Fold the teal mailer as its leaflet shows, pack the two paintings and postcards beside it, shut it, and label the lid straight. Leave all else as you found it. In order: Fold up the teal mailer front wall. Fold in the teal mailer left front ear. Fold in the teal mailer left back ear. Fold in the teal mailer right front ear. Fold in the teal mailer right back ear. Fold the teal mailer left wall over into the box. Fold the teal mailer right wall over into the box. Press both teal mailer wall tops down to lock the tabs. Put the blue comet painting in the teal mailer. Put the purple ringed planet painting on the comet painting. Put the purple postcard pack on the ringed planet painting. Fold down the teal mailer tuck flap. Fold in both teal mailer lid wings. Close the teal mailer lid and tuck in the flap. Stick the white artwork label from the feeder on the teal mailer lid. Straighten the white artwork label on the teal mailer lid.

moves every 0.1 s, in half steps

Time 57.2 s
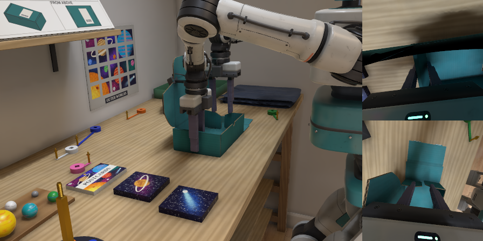C518 R533588545503600498590497457050e590520593 L510603494500600501542499591031e513502427

L498506499498500499500
hold
hold
L497506497500500500490
L494504492500500500490
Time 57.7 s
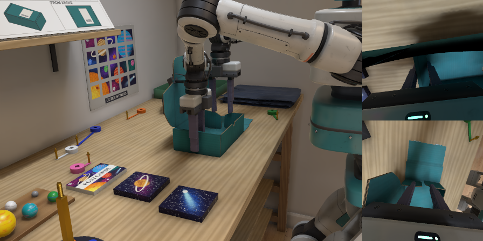C518 R533588545503600498590497457050e590520593 L510603494500600500543500591031e513502427

L492504487500500500490
L491502482
R504514501 L493502485495498502490e502494501
L492502487493498502490e504490508
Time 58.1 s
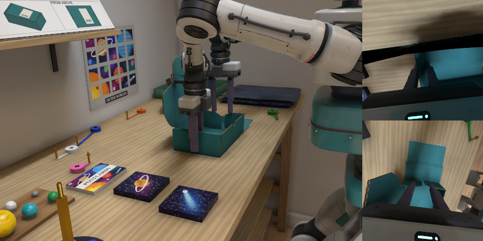C518 R533588545503600498590496457050e590520593 L510602493501600502542498591023e513502424

L493502489496500501490
L493500491496500501490
L496502494497500501491
L497502497497500501492
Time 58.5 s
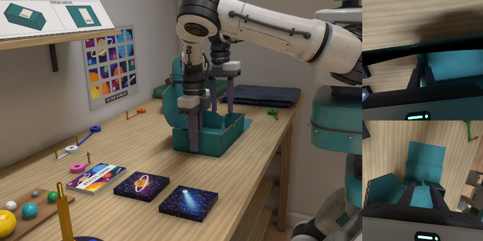C518 R533588545503600498590496457049e590520593 L509602492501600501542499591013e513501424

L498504499497500501495
L500504500497500501495
hold
L499504502
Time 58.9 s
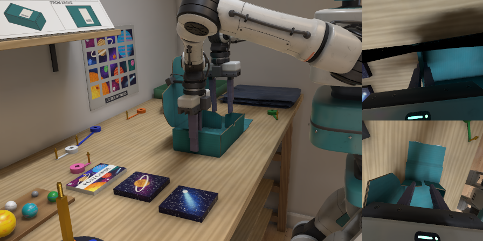C518 R533588545503600498590496457049e590520593 L509602491500600500543500591009e514501425

R503508503501500498460
R506480513498494499460
R508454524495484502460 L499506502
R513458536490466511500
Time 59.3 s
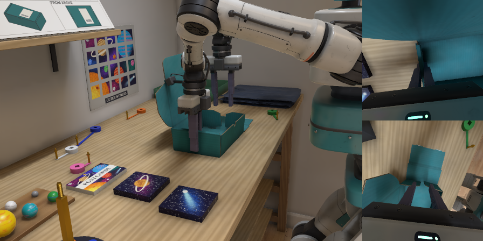C518 R534583548502600496593496463044e593518595 L509602492500600500543500590009e514501425

R519486547487450519460
R522504552484442522477
R522508552484442522500
R524512553484444526500
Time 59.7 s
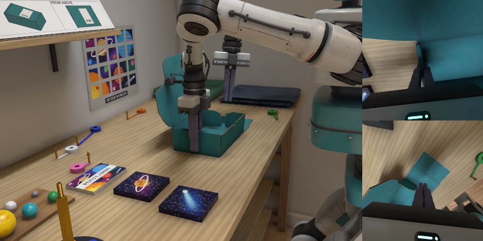C518 R540582560489598481599513507000e612522604 L509602492500600500543500590009e514501425

R525516556483446530500
R528522559482448532500
R529526561481450536500
R531530562480452538500
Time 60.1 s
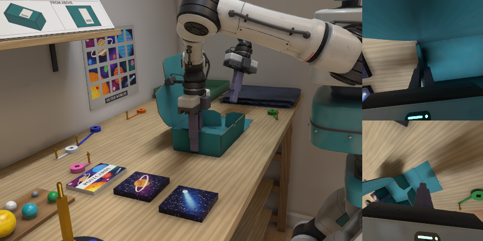C518 R547587573475589461583541539000e635528608 L509602492500600500543500590009e514501425

R531534562480456539500
R524546551484464534500
R518554538489474526500
R510538520495486513500
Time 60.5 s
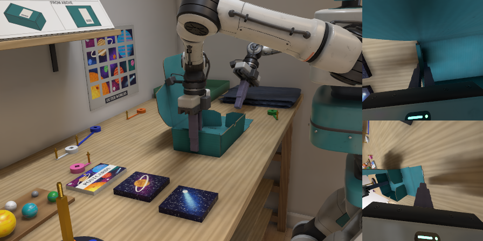C518 R552597583467577445560562550000e647532607 L509602492500600500543500590009e514501425

hold
hold
hold
R500502500
hold
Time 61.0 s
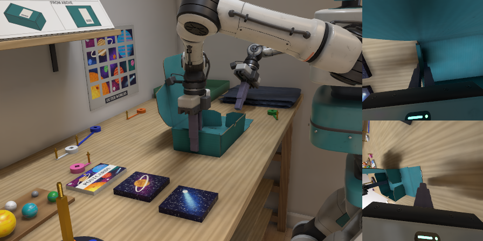C518 R552598583467577445559562551000e647532607 L509602492500600500543500590009e514501425

R503506499 L499504497503498497500
R508514496 L499502497508498494500
R507518492 L497502497513500494500
R500520489 L497502497515500493500
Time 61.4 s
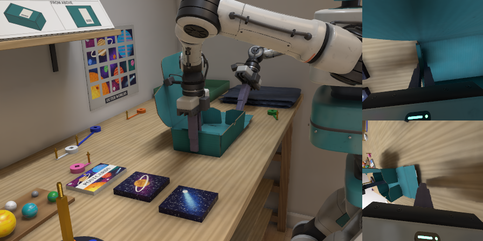C518 R553600582467577445559562551000e648532607 L509602492502600506543494590009e513502420

R491518478500498500500 L497500497511498493500
R482510462501494503500e482500502 L499502497505498498500
R480502461503494503500 L500502500497500501500
R485494476503496503500 L500502500489500502500
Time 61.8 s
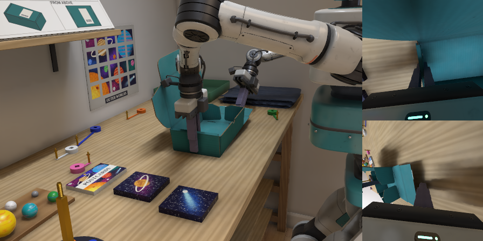C518 R550602576468577445557563554000e644533607 L508602491504599510542489590009e513503417

R493488485501496503500 L499504502485500505500
R493478485499494502500 L503508503487500506500
R490466480501494503500 L501510503493500502500
R487454476502492505500 L501510503
